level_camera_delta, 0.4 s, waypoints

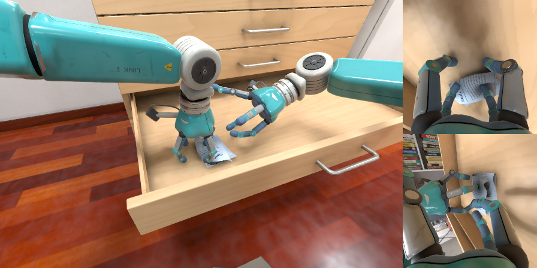R 71 256 337, -83 50 -24, 54 62 -57, 104, tips 0 -102 102, 15 0 123, 0 15 123, -101 0 104. L -15 307 309, -2 100 6, -70 -5 71, 59, tips 0 36 123, 36 0 123, 0 -37 123, -36 0 123. Camera 607, 0 64 77, 100 0 0

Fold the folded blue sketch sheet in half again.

R500500500500500500507t500500500i508500500m500508500r499500499 L499503500500500501501t500500501i500500499m500499500r498500501
